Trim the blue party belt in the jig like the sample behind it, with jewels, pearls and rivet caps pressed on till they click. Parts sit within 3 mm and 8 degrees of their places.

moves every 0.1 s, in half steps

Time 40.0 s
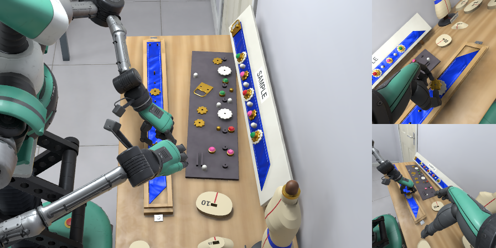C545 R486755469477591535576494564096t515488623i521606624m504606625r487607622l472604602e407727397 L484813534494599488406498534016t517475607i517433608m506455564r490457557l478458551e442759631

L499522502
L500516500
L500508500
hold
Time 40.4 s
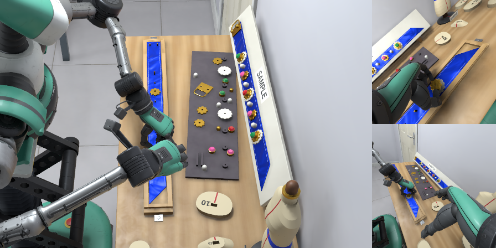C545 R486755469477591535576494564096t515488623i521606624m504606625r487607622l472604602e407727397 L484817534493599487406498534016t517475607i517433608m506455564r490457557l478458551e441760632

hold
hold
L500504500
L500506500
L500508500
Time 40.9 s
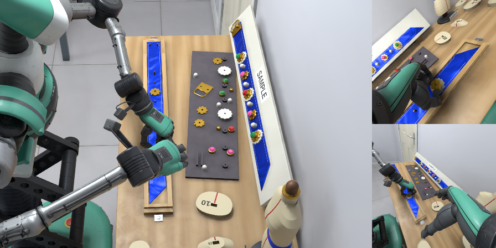C545 R486755469477591535576494564096t515488623i521606624m504606625r487607622l472604602e407727397 L484818534493599487406498534016t517475607i517433608m506455564r490457557l478458551e440761632

L500508500
hold
hold
hold
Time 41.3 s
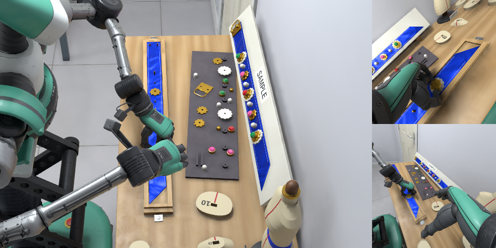C545 R486755469477591535576494564096t515488623i521606624m504606625r487607622l472604602e407727397 L484819534493599487406498534016t517475607i517433608m506455564r490457557l478458551e440761631

Lt500495498i501505498m500500499
Lt500501500i500501500m500500501
Li500499500m500500501
Lt500502500i500498500m500500501
Lt500503500i500496500r500500501
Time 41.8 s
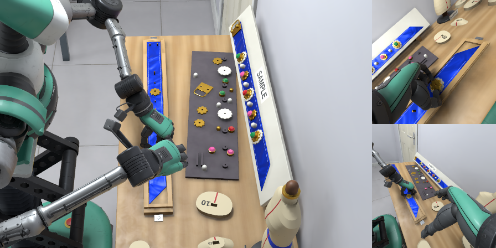C545 R486755469477591535576494564096t515488623i521606624m504606625r487607622l472604602e407727397 L484819534493599487406498534018t517476607i517432608m506455565r490457557l478458551e440761631

Lt499507500i499491500m500501504r500502503l500502504
Lt499506499i499492499m500501507r500501503l500501504
Lt499503499i499495499m500501507r500503504l501503504
Lm500500505r500503504l501502503
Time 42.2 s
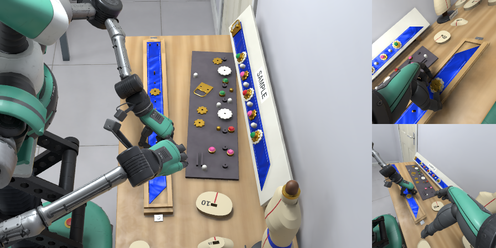C545 R486755469477591535576494564096t515488623i521606624m504606625r487607622l472604602e407727397 L484819534493599487406498534028t516483607i516424608m506456571r490459560l478460555e440761631

Lm500500503l501501503
Lr500500502
Lr500500502
Ll500500501
Lr500499501l500500501
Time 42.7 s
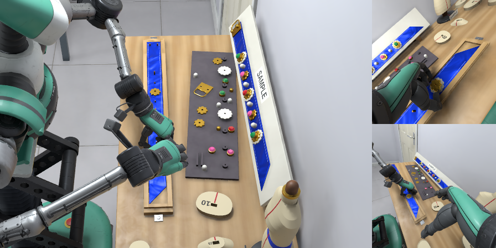C545 R486755469477591535576494564096t515488623i521606624m504606625r487607622l472604602e407727397 L484819534493599487406498534028t516483607i516423608m506456574r490461565l479461559e440761631

L500492500r500499501
L500482500
L504468505500498500500r500499501e506480507
L513454515502496499500
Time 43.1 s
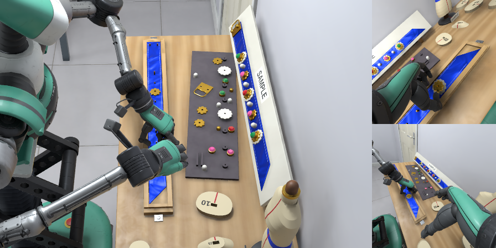C545 R486755469477591535576494564096t515488623i521606624m504606625r487607622l472604602e407727397 L485814535493599487406498533028t516483607i516423608m506456574r490460566l479461559e441759632

L530454533504494499500
L551466554506490498500
L563482569508486498500
L566492573510486497500
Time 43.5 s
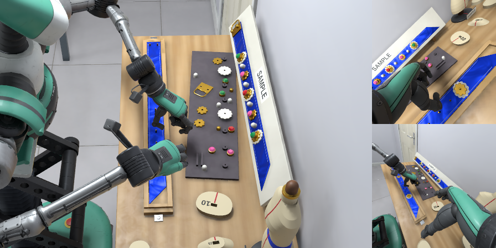C545 R486755469477591535576494564096t515488623i521606624m504606625r487607622l472604602e407727397 L496808547496600491403498525028t516483607i516423607m506456574r490459566l479461559e440753636

L567496575509486495500
L567498575509486495500e494482510
L564502571510486497500e498484507
L558508565508488498500e501492502
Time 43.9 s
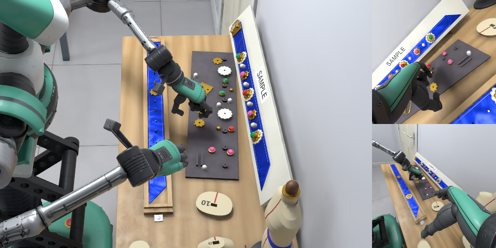C545 R486755469478591535576494564096t515488623i521606624m504606625r487607622l472604602e407727397 L511809562498600498401499515028t516483607i516423607m506456574r490459566l479461559e438750638

L545516550505492496500
L528526532505494496500
L515522515
L505512505
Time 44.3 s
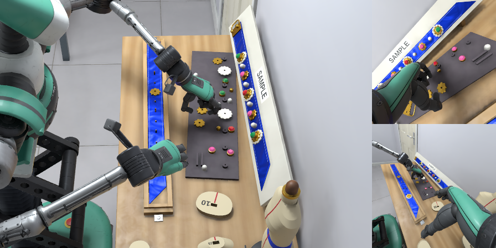C545 R486755469477591535576494564096t515488623i521606624m504606625r487607622l472604602e407727397 L517813568500600500401500512028t516483607i516423607m506456574r490459566l479461559e438751638

hold
hold
hold
L498520501
L498542501
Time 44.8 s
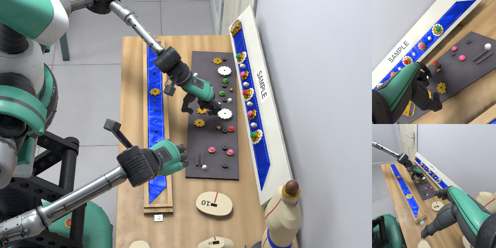C545 R486755469477591535576494564096t515488623i521606624m504606625r487607622l472604602e407727397 L517815569500600501401500512028t516483607i516423607m506456574r490459566l479461559e438752637

L500546500
L500536500500498500500
L500526500
L498518501
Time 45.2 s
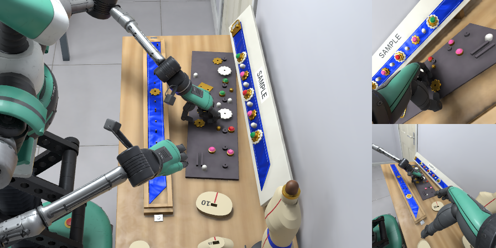C545 R486755469477591535576494564096t515488623i521606624m504606625r487607622l472604602e407727397 L517823568500600500401500511028t516483607i516423607m506456574r490459566l479461559e438755636

L500508500
L500502500
hold
Lt501500500
Lt501497500i500502501
Lt501495500i500505501
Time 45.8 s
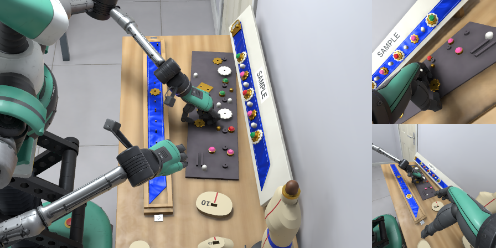C545 R486755469477591535576494564096t515488623i521606624m504606625r487607622l472604602e407727397 L517824568500600500401500511027t516482606i516424607m506456574r490459566l479461559e438756636

hold
Li500505500
Lt500498500i500505500
Li501505500
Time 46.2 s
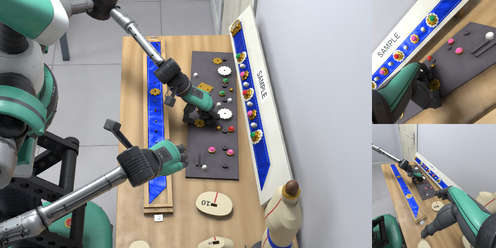C545 R486755469477591535576494564096t515488623i521606624m504606625r487607622l472604602e407727397 L517824568501600500401500511020t517477606i517428608m506456574r490459566l479461559e438756636

Lt500504500i501505500
Li501505500
Li501505500
Li500505500
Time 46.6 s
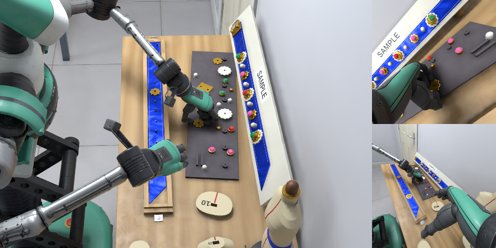C545 R486755469477591535576494564096t515488623i521606624m504606625r487607622l472604602e407727397 L517824568500600500401500511020t517481606i518434607m506456574r490459566l479461559e438756636

Li500505500
Lt500499500i499500500
Lt500495499i500502499m500500499r500500499
Lt500492498i501505497m500500497r500500497l500499498
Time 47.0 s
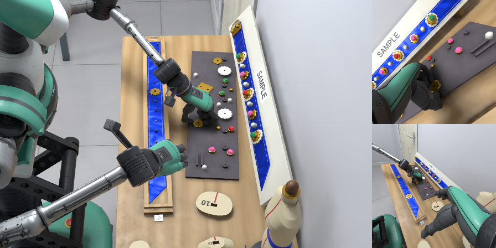C545 R486755469477591535576494564096t515488623i521606624m504606625r487607622l472604602e407727397 L516824568500600500401500511019t517480606i518436607m506456574r490459566l479461559e438756636

L500500500t500492498i501507497l501500497
L500494500m500500497r500500497l501499497
L502484499i502510496m500500497r499500497l501499498
L502468499i502511495m500500497l500500498
